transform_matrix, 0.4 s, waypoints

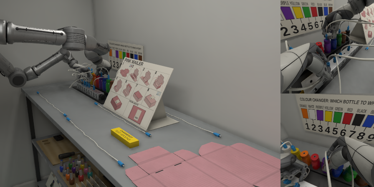R 779 75 967, 0 51 -86, 100 0 1, 3, tips 17 37 123, 19 63 123, 7 48 68, -11 46 60. L 690 150 910, -19 -48 -86, -91 41 -3, 10, tips 17 -33 122, 18 -69 123, 7 -48 76, -11 -45 69. Base. Camera -3 -1570 1361, 53 80 -28, 83 -55 -1
right matrix: -0.007 1.000 0.005 0.779 0.861 0.004 0.508 0.075 0.508 0.008 -0.861 0.967; gripper: 0.003; thumb: 0.017 0.037 0.123; index: 0.019 0.063 0.123; middle: 0.007 0.048 0.068; ring: -0.011 0.046 0.060
left matrix: -0.362 -0.913 -0.186 0.690 -0.777 0.406 -0.481 0.150 0.515 -0.029 -0.857 0.910; gripper: 0.010; thumb: 0.017 -0.033 0.122; index: 0.018 -0.069 0.123; middle: 0.007 -0.048 0.076; ring: -0.011 -0.045 0.069
base: 0.000 0.000 0.000

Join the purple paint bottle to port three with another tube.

right matrix: -0.007 1.000 0.005 0.779 0.862 0.004 0.508 0.074 0.508 0.008 -0.862 0.966; gripper: 0.011; thumb: 0.016 0.031 0.123; index: 0.018 0.070 0.124; middle: 0.007 0.046 0.076; ring: -0.011 0.044 0.068
left matrix: -0.362 -0.914 -0.186 0.690 -0.776 0.405 -0.483 0.150 0.517 -0.031 -0.855 0.909; gripper: 0.011; thumb: 0.016 -0.032 0.122; index: 0.017 -0.070 0.123; middle: 0.006 -0.048 0.085; ring: -0.011 -0.043 0.072
